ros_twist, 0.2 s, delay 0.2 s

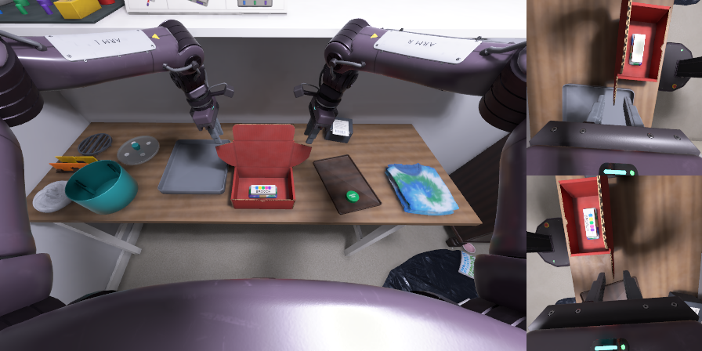R 600 -155 248, 0 18 -98, 100 0 0, 32. L 600 154 248, 0 -18 -98, -100 0 1, 33. Base. Head 0 54. Camera 131 1 676, 58 0 -82, 0 -100 0

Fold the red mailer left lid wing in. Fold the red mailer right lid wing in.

right_twist: {linear: {x: -0.010, y: 0.024, z: -0.147}, angular: {x: 0.00, y: 0.00, z: 0.00}}
right_gripper: {position: 0.024}
left_twist: {linear: {x: -0.004, y: -0.023, z: -0.151}, angular: {x: 0.00, y: 0.00, z: 0.00}}
left_gripper: {position: 0.024}
cmd_vel: {linear: {x: 0.000, y: 0.000}, angular: {z: 0.00}}
head: {pan: 0.00, tilt: 0.00}
